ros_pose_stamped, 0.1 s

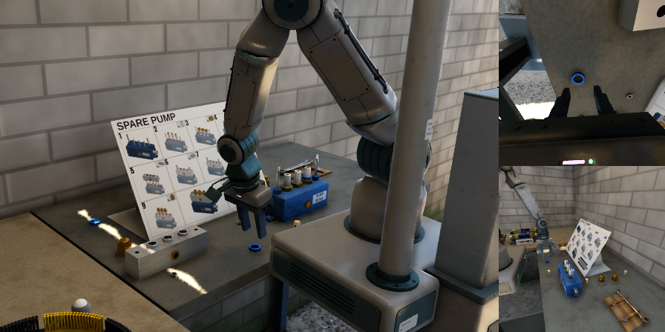R 308 147 51, 4 -27 -96, 99 12 1, 41. Base. Camera -537 845 587, 74 -59 -33, -61 -79 4
pose: {position: {x: 0.3077, y: 0.1468, z: 0.0515}, orientation: {x: 0.656, y: 0.742, z: -0.089, w: 0.105}}
gripper: {position: 0.0407}
base: {forward: 0.0000, left: 0.0000, turn_left: 0.000}

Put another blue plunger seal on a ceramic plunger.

pose: {position: {x: 0.3055, y: 0.1488, z: 0.0404}, orientation: {x: 0.657, y: 0.742, z: -0.087, w: 0.102}}
base: {forward: -0.0001, left: 0.0000, turn_left: 0.000}
